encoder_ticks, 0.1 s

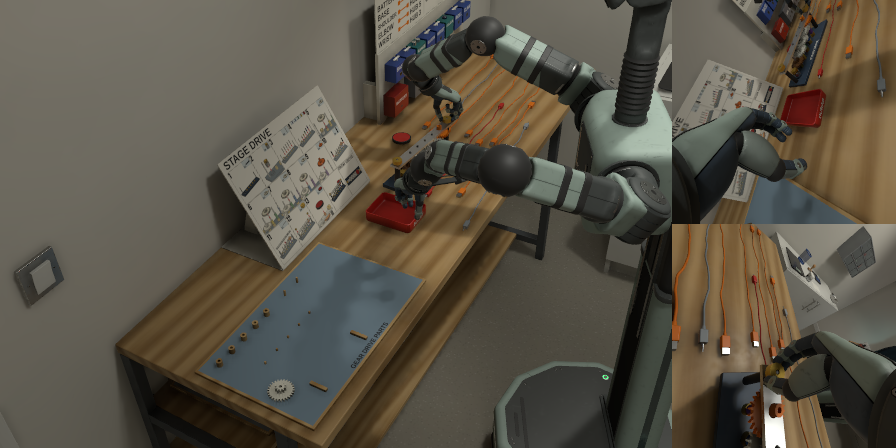R joints 121 15 -23 74 37 -69 103, 410 -505 99, 0 1 -100, -95 -30 0, 17, tips 15 23 104, 20 52 105, 6 53 105, -8 34 49. L joints 122 19 54 102 25 -10 -62, 494 -22 137, 0 0 -100, -46 89 0, 36, tips 13 -15 104, 20 -63 105, 6 -64 105, -9 -34 56. Torso joints 745. Base. Camera 450 1387 1203, 12 -78 -62, -99 -11 -7
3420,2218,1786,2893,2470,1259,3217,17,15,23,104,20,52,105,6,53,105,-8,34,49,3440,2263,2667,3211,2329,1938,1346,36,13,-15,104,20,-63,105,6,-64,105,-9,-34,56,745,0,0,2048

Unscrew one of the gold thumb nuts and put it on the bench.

3444,2196,1783,2954,2453,1337,3172,2,14,46,95,18,41,101,5,41,100,-8,34,48,3440,2263,2668,3212,2329,1939,1347,36,13,-15,104,20,-64,105,6,-63,105,-9,-34,55,745,0,0,2048
